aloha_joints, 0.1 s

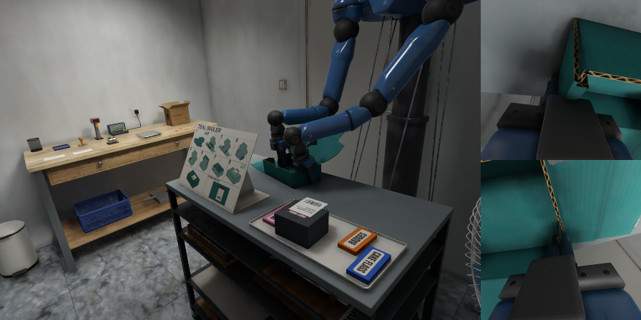R joints -1 10 85 -1 -104 -4, 463 -209 37, -15 -1 -99, 9 -100 0, 7. L joints -23 30 49 10 -101 26, 462 10 20, -40 -1 -92, 5 -100 -1, 14. Torso joints 831. Base. Camera 1143 866 500, -37 -87 -33, -91 42 -9
[-0.404, 0.520, 0.861, 0.174, -1.761, 0.459, 0.15, -0.022, 0.176, 1.484, -0.010, -1.813, -0.073, 0.07, 0.831, 0.000, 0.000, 0.000]

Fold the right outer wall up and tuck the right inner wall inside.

[-0.406, 0.534, 0.840, 0.176, -1.760, 0.457, 0.12, -0.017, 0.180, 1.486, -0.010, -1.815, -0.083, 0.00, 0.828, -0.001, 0.000, 0.000]
